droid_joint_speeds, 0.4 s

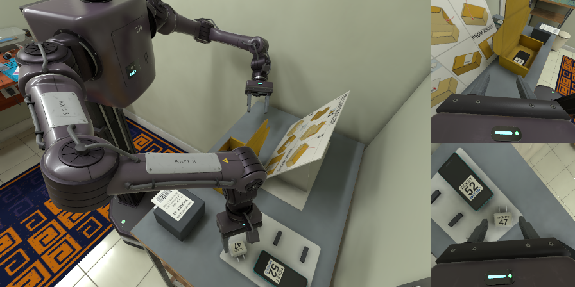R joints 86 44 -103 80 -74 -18 2, 578 -332 57, 17 -24 -96, -82 -57 0, 68. L joints 41 58 -41 89 -64 25 -148, 539 183 149, 16 -81 -56, -98 -20 0, 60. Torso joints 778. Base. Camera 541 -556 682, -16 67 -72, 96 28 5

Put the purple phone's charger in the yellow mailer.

[-0.14, -0.06, -0.04, -0.13, 0.17, -0.04, -0.07, 0.38, 0.00, 0.00, 0.00, 0.00, 0.00, 0.00, 0.00, 0.46, 0.000, 0.000, 0.000, 0.000]
